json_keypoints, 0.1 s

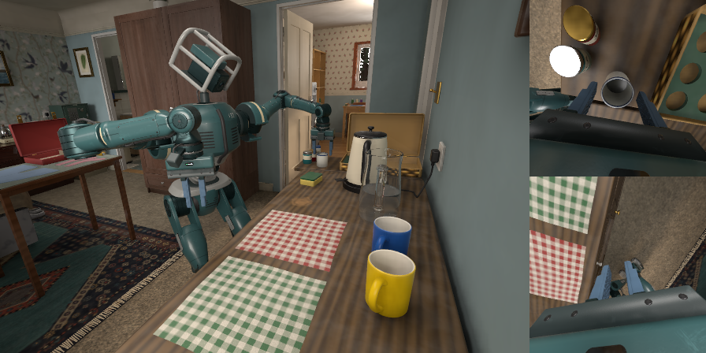R 462 -290 132, 1 0 -100, -57 -82 -1, 25. L 232 520 73, -6 11 -99, 91 41 -1, 70. Base. Camera 1073 -568 413, -73 61 -32, 65 76 -4
{"right": {"points": [460.5, -289.8, 251.9, 474.9, -271.4, 132.1, 449.1, -308.5, 131.8]}, "left": {"points": [239.3, 507.0, 192.5, 273.3, 538.6, 73.0, 191.1, 501.2, 73.9]}, "base": [0.0, 0.0, 0.000]}

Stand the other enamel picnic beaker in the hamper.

{"right": {"points": [460.5, -289.9, 251.9, 475.0, -271.4, 132.1, 449.2, -308.6, 131.8]}, "left": {"points": [239.1, 506.9, 175.5, 273.3, 538.6, 56.1, 191.1, 501.2, 56.8]}, "base": [0.1, 0.2, 0.000]}
